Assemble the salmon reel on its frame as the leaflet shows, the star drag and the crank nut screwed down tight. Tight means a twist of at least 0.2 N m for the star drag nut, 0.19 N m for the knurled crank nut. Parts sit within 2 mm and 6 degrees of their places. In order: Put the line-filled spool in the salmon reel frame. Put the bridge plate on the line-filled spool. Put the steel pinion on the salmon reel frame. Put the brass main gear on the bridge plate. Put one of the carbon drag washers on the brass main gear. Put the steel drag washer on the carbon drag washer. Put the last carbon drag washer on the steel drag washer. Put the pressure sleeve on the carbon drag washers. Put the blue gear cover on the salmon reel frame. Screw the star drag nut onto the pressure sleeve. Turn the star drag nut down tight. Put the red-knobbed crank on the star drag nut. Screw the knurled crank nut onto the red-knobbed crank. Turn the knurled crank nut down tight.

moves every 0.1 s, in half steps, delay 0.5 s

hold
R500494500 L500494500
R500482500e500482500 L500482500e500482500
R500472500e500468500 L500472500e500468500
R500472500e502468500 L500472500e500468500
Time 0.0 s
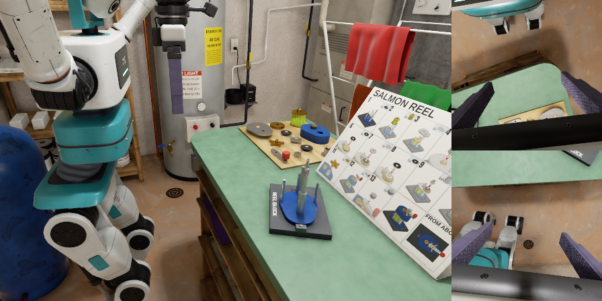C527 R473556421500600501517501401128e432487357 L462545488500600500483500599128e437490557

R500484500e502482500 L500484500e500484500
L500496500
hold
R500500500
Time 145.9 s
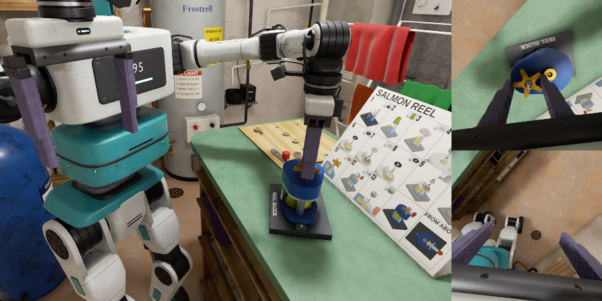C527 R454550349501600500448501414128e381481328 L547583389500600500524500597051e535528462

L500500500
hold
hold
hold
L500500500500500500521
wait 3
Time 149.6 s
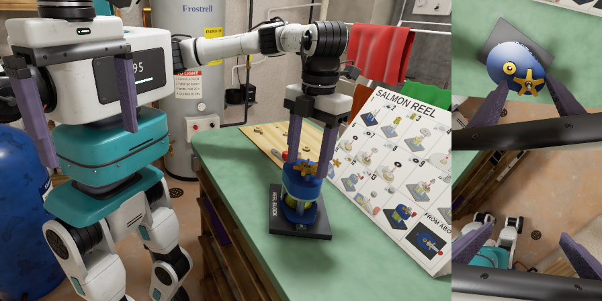C527 R454550349501600500448501414128e381481328 L547583390501600500564500423072e535523464

hold
hold
hold
hold
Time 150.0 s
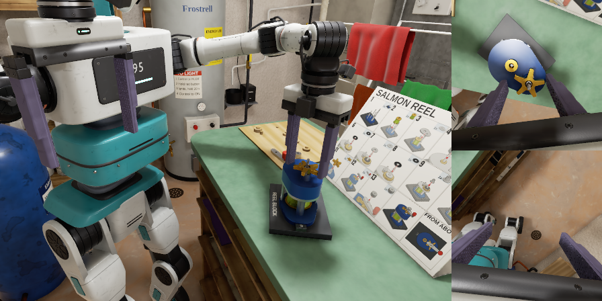C527 R454550349501600500448501414128e381481328 L547583390501600500568500427072e535523464

L492498508503504503500
L492498508503536503500
L490498508502578501500
L490498508504600501500
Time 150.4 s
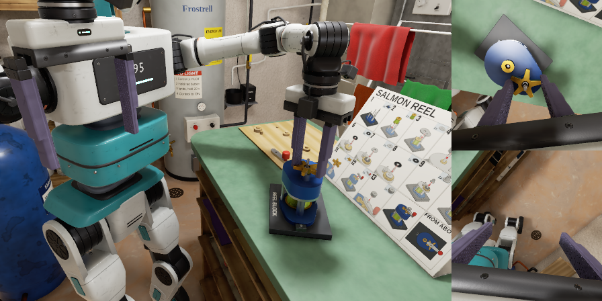C527 R454550349500600500448501414128e381481328 L548583389501600499568498427051e535523464

L490498508504606501500
L490498508504608501500e500500500
L490498508504608501500
L492500508504606501500
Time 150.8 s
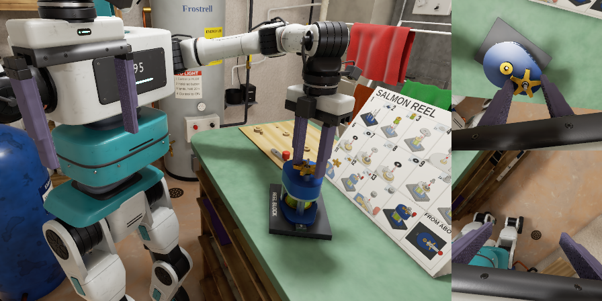C527 R454550349500600500448501414128e381481328 L548583389501600499560499420051e535523464

L492498508504606501500
L492500508504608501500
L494500509504608499500
L494500509502606499500
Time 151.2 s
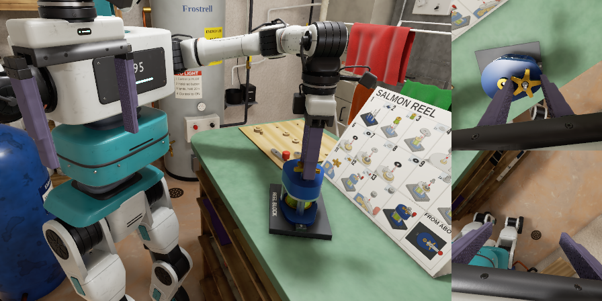C527 R454550349500600500448501414128e381481328 L547583389501600499487499401051e535524464

L495498509502606499500
L496498507502608499500
L496498507502606499500
L498498508502606499500
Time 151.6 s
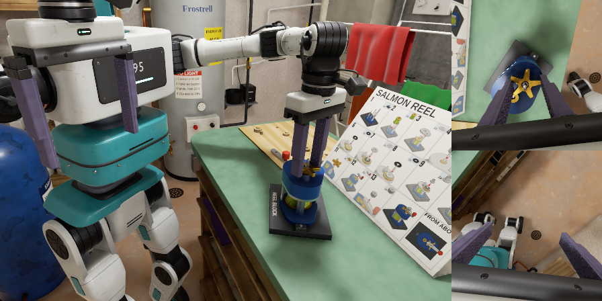C527 R454550349500600500448501414128e381481328 L547583389500600498414499449051e535526464

L498498506502608499500
L500498506501608498500
L501498504501606498500
L501498502501606498500
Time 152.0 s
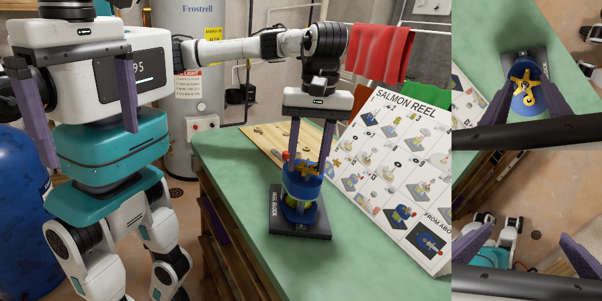C527 R454550349500600500448501414128e381481328 L547583390499600498403500526051e536527464

L501498502501606498500
L504498501501606498500
L504498501500604500500
L502498501500572500500
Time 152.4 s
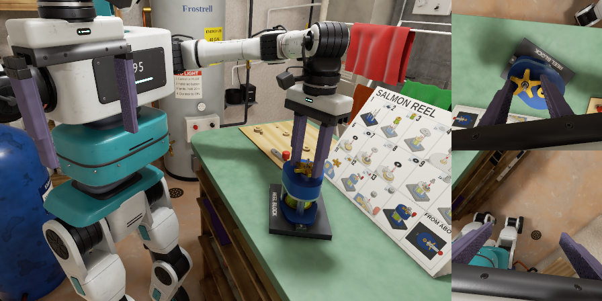C527 R454550349501600500448501414128e381481328 L547583390499600500451500587051e536528464

hold
hold
L500498500500500500500
hold
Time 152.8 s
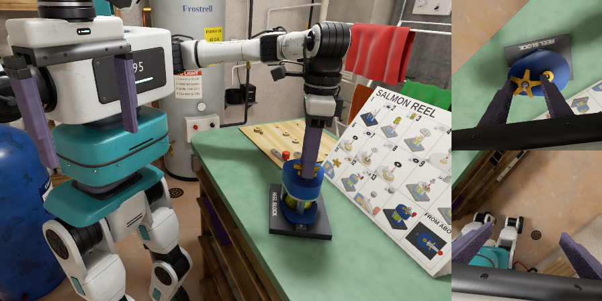C527 R454550349501600500448501414128e381481328 L547583390499600500529500596051e536529463

L500498500500500500521
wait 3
L500500500500498500500
L499502502500464500500
L498502501500422500500
